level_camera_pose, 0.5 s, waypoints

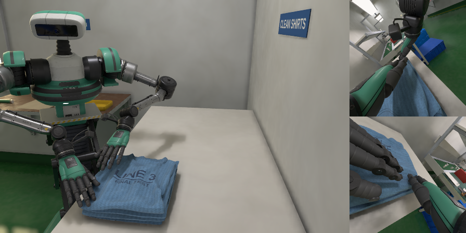R -323 556 799, 8 100 2, 58 -3 -82, 29, tips 56 104 74, 27 143 97, 4 153 102, -18 145 98, -40 124 85. L -241 516 926, -6 98 -19, 22 20 95, 29, tips 55 -104 74, 27 -143 97, 4 -153 102, -18 -145 98, -40 -123 85. Base. Camera 589, 0 32 95, 100 0 0
R419639450508600502558497418029t500500500i500500500m500500500r500500500l500500500 L440629482494598481522520595029t500500500i500500500m500500500r500500500l500500500 B500500500

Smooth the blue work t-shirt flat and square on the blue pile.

R419640450508600502558497418029m501500501l500501499 L439630481494598480522521595029i499500500l500501501
